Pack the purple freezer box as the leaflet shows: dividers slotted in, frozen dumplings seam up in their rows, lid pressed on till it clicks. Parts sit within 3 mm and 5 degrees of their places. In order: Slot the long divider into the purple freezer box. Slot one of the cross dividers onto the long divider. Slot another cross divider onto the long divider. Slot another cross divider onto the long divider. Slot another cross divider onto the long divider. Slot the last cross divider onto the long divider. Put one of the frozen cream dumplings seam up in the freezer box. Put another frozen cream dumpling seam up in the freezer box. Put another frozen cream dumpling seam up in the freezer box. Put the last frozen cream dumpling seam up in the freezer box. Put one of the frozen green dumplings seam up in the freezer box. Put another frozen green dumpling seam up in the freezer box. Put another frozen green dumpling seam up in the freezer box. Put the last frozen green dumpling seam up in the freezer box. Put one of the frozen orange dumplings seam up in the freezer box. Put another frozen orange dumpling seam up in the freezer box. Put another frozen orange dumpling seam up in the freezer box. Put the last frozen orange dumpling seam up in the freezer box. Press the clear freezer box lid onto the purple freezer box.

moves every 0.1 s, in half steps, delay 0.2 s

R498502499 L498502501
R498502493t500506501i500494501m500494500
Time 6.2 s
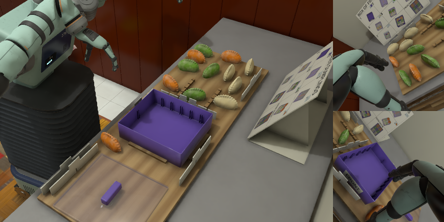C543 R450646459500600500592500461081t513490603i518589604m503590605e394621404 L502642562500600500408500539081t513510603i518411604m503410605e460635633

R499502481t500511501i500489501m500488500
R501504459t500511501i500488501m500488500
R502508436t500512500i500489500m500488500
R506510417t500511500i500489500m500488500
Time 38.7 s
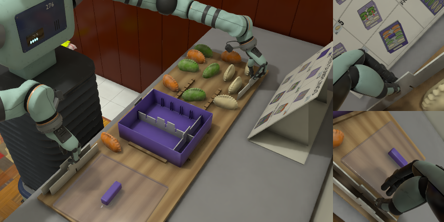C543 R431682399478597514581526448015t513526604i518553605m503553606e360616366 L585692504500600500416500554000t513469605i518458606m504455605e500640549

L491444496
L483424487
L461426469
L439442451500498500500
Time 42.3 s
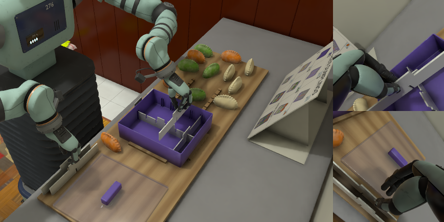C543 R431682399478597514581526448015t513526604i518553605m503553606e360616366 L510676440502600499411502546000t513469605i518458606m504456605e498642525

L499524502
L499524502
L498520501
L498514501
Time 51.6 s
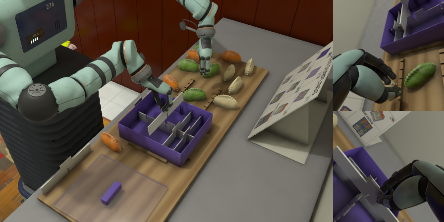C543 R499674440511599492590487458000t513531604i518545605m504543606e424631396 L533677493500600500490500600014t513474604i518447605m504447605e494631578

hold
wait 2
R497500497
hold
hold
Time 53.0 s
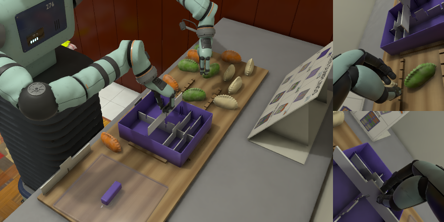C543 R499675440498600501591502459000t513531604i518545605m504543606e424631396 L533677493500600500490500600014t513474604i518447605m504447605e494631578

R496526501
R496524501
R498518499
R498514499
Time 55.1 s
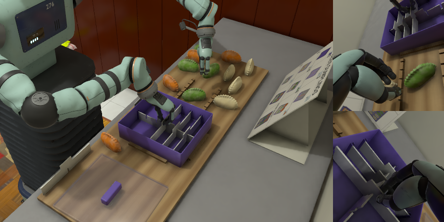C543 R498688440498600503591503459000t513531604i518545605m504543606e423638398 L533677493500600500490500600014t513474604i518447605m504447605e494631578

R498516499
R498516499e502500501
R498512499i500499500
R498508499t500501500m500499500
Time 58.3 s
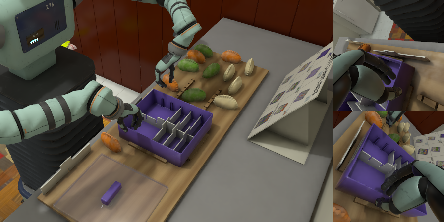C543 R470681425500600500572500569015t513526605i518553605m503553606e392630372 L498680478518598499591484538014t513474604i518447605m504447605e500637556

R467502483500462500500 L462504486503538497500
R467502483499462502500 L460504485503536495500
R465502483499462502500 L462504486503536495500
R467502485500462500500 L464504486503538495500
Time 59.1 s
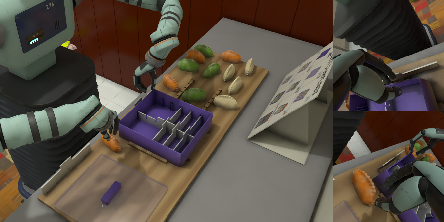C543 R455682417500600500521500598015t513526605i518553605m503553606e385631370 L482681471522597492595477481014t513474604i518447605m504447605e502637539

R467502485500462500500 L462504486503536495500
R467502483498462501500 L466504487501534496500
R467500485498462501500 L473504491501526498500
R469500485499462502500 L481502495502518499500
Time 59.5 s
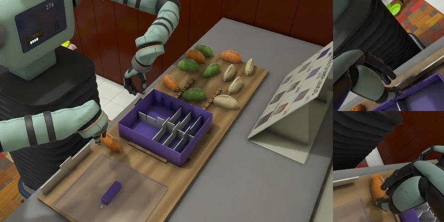C543 R449682414501600500495500600015t513526605i518553605m503553606e384630370 L475682467522597488587475458014t513474604i518447605m504447605e501636530

R469502485499462502500
R467502485500462500500
R467502485500462500500
R467502485499462502500
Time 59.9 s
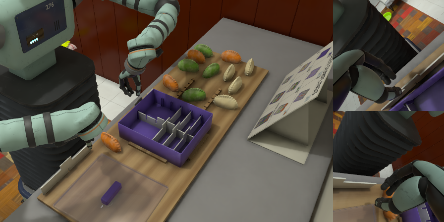C543 R441682410501600501463500593015t513526605i518553605m503553606e384629369 L473682467522597487583475451014t513474604i518447605m504447605e501636527

R467504485498462501500
R469504485498462499500
R469502485500462500500
R467504485499462502500
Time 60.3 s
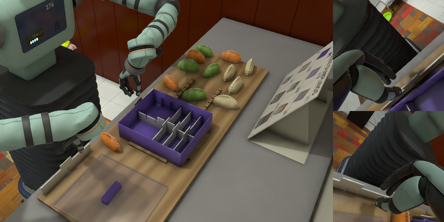C543 R435682406501600500441500581015t513526605i518553605m503553606e383628369 L473682467522597487583475451014t513474604i518447605m504447605e501636527

R467504485498462501500
R471504486499466502500
R476504489500474500500
R483504493500482500500
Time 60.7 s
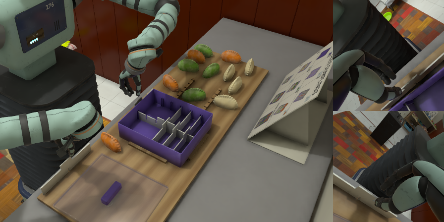C543 R428682403500600500421500561015t513526605i518553605m503553606e382626369 L473682467522597487583475451014t513474604i518447605m504447605e501636527

hold
hold
hold
hold
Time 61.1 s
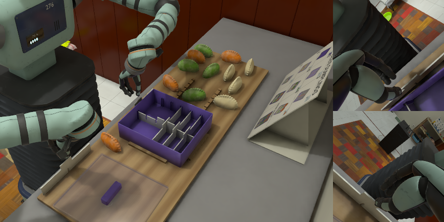C543 R426683402500600501416500555015t513526605i518553605m503553606e381626368 L473682467522597487583475451014t513474604i518447605m504447605e501636527

L498502501
R499502504498498499500
hold
R499500504500500500500
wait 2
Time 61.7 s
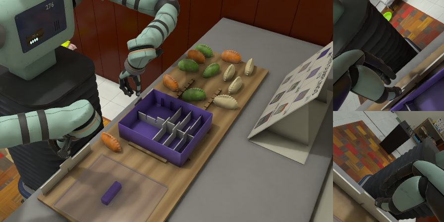C543 R426683402500600500416500554015t513526605i518553605m503553606e382626368 L473682467522597487583475451014t513474604i518447605m504447605e501636527

L499504502495500495500
L497506503492500490500
L497506503493500488500
L497506503493500488500
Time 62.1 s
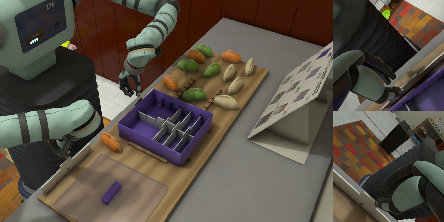C543 R426683402500600500416500554015t513526605i518553605m503553606e382626368 L473682467526595485582470452014t513474604i518447605m504447605e501637528

L497508503496500493500
L499514502e496516501
L499524502
L499532502
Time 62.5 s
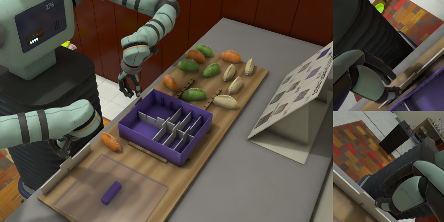C543 R426683402500600500416500554015t513526605i518553605m503553606e382626368 L473685467531593482581464453014t513474604i518447605m504447605e500639529

L499534502
L498532501t500497500i500502500m500502500
L498526501t500495500i500504500m500505500
L499518502i500504500
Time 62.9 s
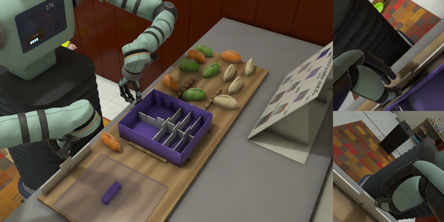C543 R426683402500600500416500554015t513526605i518553605m503553606e382626368 L473692467531593482581464453012t513473604i518448605m504448605e498644530

Lt500495500i500505500m500505500
Lt500495500i500505500m500505500
Li500505500m500505500
Lt500499500i500505500m499500500
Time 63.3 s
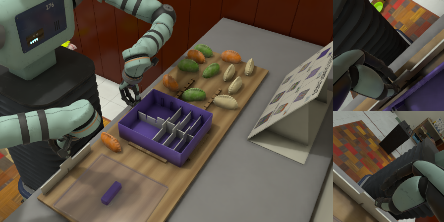C543 R426683402500600500416500554015t513526605i518553605m503553606e382626368 L473693467531593482581464453003t513468605i518453605m504453605e498646530

L498500499t500496498i500502499m500501499
L498488499t500494498
L499472502t500493498i499502499m500503499
L499444502
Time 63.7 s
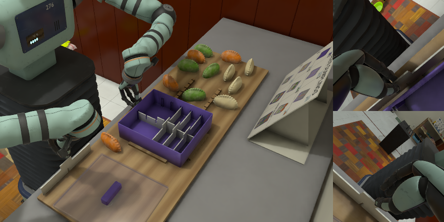C543 R426683402500600500416500554015t513526605i518553605m503553606e382626368 L473691467531593482580464453000t513467604i518455605m504454605e498645529

L499422502t501495499i500504499
L500418500499490502500
L503428497498480506500e510450501
L505452495498472508500e506474508
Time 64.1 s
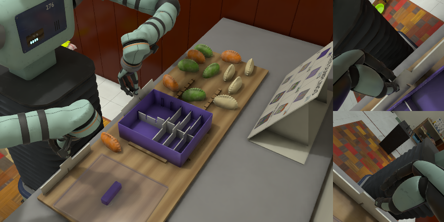C543 R426683402500600500416500554015t513526605i518553605m503553606e382626368 L473674467531593483583464457000t513467605i518455606m503455606e502633529

L510476494498466508500
L508492494499464510500
L508498494497464510500
L508500494497462510500
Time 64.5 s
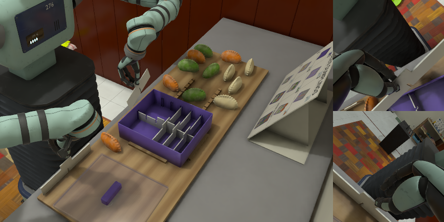C543 R426683402500600500416500554015t513526605i518553605m503553606e382626368 L475669465529595489592469477000t513467605i518455606m503455606e503629531

L508500494497462510500
L508502494496464509500
L510502494496464509500
L510500494497464510500
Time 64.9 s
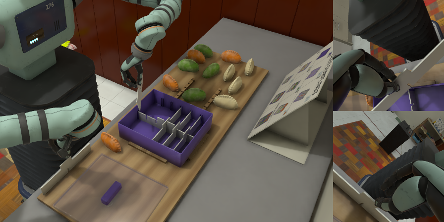C543 R426683402500600500416500554015t513526605i518553605m503553606e382626368 L477669464524597494597476505000t513467605i518455606m503455606e503631535

L508500494497462510500
L508502494497462510500
L507502496497464510500
L507502496496464509500
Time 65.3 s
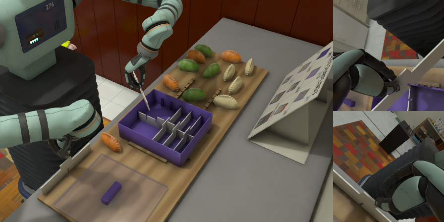C543 R426683402500600500416500554015t513526605i518553605m503553606e382626368 L479669462518598499593484533000t513467605i518455606m503455606e503632539

L508500494496464509500
L510500494497464510500
L510502494497462510500
L507502496497462510500e495514519
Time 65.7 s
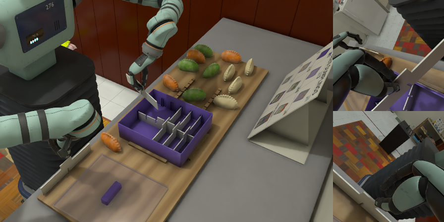C543 R426683402500600500416500554015t513526605i518553605m503553606e382626368 L481669461510599501581491558000t513467605i518455606m503455606e502633543

L507502496497464510500
L508502494496464507500
L508502494496462507500
L507500496497462505500
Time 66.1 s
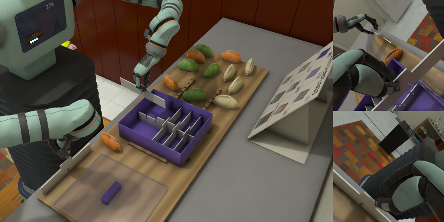C543 R426683402500600500416500554015t513526605i518553605m503553606e382626368 L482669459503600501562497579000t513467605i518455606m503455606e502636547

L507500496497462503500
L507502496498462501500
L507504496498462499500
L508506494496462499500
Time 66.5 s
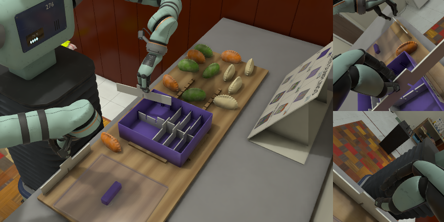C543 R426683402500600500416500554015t513526605i518553605m503553606e382626368 L485669458500600499533501595000t513467605i518455606m503455606e501636551

L506506493496462499500
L505506495498462499500
L507506496498462499500
L507506496499462498500
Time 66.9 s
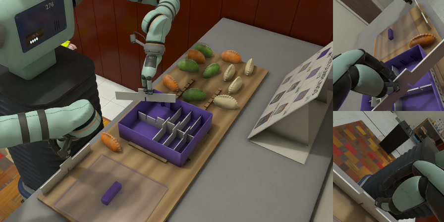C543 R426683402500600500416500554015t513526605i518553605m503553606e382626368 L486670456501600498507502600000t513467605i518455606m503455606e501636552

L505506495499462498500
L506504493498462499500
L508506494498462499500
L508506494496462499500
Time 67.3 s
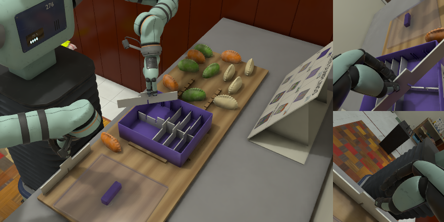C543 R426683402500600500416500554015t513526605i518553605m503553606e382626368 L488671455502600497478503598000t513467605i518455606m503455606e501637550

L505506495496462499500
L505506495498462499500
L506506493498460499500
L506506493498460499500
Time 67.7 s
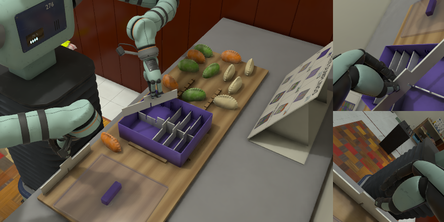C543 R426683402500600500416500554015t513526605i518553605m503553606e382626368 L490673453504600496448505585000t513467605i518455606m503455606e501638546

L508506494499462498500
L505506495499462498500
L505504495498462499500
L505504495498468499500
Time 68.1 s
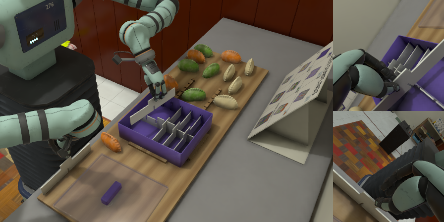C543 R426683402500600500416500554015t513526605i518553605m503553606e382626368 L492673452505600496428507569000t513467605i518455606m503455606e500640539

L503504497498476499500
hold
L500502500501496498500
hold
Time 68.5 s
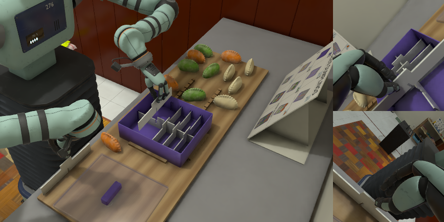C543 R426683402500600500416500554015t513526605i518553605m503553606e382626368 L493674451506600496416507554000t513467605i518455606m503455606e500641534

hold
L499502502502506507500
L502504501505508512500
L502510501504506509500
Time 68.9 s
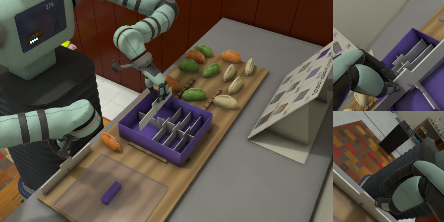C543 R426683402500600500416500554015t513526605i518553605m503553606e382626368 L493674450503600497417504556000t513467605i518455606m503455606e500641534

L499516502
L498522501
L498524501
L499524502
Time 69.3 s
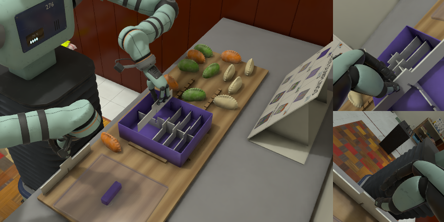C543 R426683402500600500416500554015t513526605i518553605m503553606e382626368 L493677450501600499418501558000t513467605i518455606m503455606e500642535

L499524502
L498520501
L498516501
L499512502
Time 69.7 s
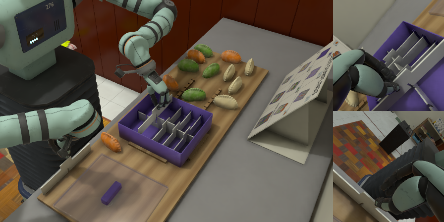C543 R426683402500600500416500554015t513526605i518553605m503553606e382626368 L493682450500600498418501558000t513467605i518455606m503455606e499645535

L499508502
hold
L498502501
hold
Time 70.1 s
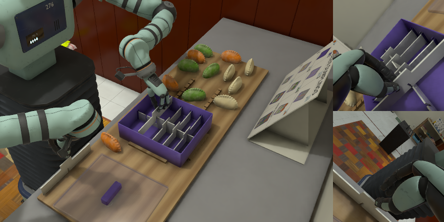C543 R426683402500600500416500554015t513526605i518553605m503553606e382626368 L493684450501600498418501558000t513467605i518455606m503455606e498646536

hold
L498508501
L498516501
L498518501
L499516502
L499514502
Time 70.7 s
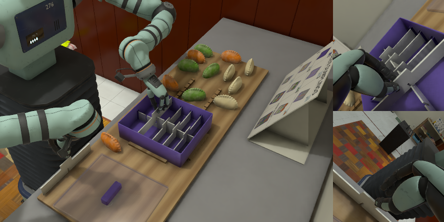C543 R426683402500600500416500554015t513526605i518553605m503553606e382626368 L493686450500600498418501558000t513467605i518455606m503455606e498647536

L499510502
L499506502
hold
hold
